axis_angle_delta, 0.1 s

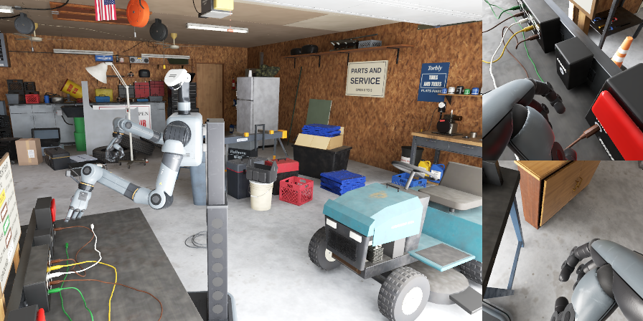R 471 -256 1126, -41 21 -89, 90 -1 -43, 11, tips 17 27 107, 26 65 109, 6 44 75, -13 40 67. L 559 264 990, 53 -21 -82, 21 -90 37, 32, tips 17 -14 112, 27 -81 114, 6 -44 75, -13 -40 66. Base. Camera -84 1728 1597, -9 -97 -24, -100 9 1

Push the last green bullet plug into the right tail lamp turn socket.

right position: 0.0 0.0 0.0; thumb: -0.1 0.0 0.0; middle: 0.0 0.0 0.0; ring: 0.0 0.0 0.0
left position: -1.3 1.1 0.0; rotation: 0.25 -0.09 -0.96 9.2; gripper: 5.1; thumb: 0.0 1.4 1.1; index: 0.1 -0.9 1.0; middle: 0.0 0.0 0.0; ring: 0.0 0.0 0.0
base: 0.0 0.0 0.0
